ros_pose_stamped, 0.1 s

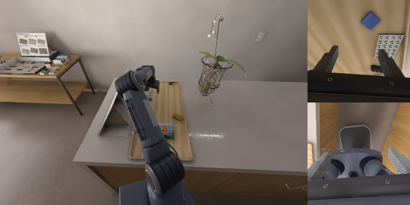R 368 -78 446, 0 0 -100, 0 -100 0, 110. L 166 800 92, 20 27 -94, -79 61 0, 75. Base. Head 76 44. Camera -9 82 679, 17 70 -70, 97 -24 0
right_pose: {position: {x: 0.3681, y: -0.0775, z: 0.4455}, orientation: {x: 1.000, y: 0.000, z: -0.001, w: 0.000}}
right_gripper: {position: 0.1100}
left_pose: {position: {x: 0.1660, y: 0.8000, z: 0.0921}, orientation: {x: -0.433, y: 0.885, z: 0.076, w: 0.152}}
left_gripper: {position: 0.0754}
base: {forward: 0.0000, left: 0.0000, turn_left: 0.000}
head: {pan: 1.326, tilt: 0.769}

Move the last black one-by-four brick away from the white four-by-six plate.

right_pose: {position: {x: 0.3684, y: -0.0776, z: 0.4454}, orientation: {x: 1.000, y: 0.000, z: 0.000, w: 0.000}}
left_pose: {position: {x: 0.1744, y: 0.8576, z: 0.0859}, orientation: {x: -0.457, y: 0.847, z: 0.128, w: 0.238}}
base: {forward: -0.0001, left: 0.0000, turn_left: 0.000}
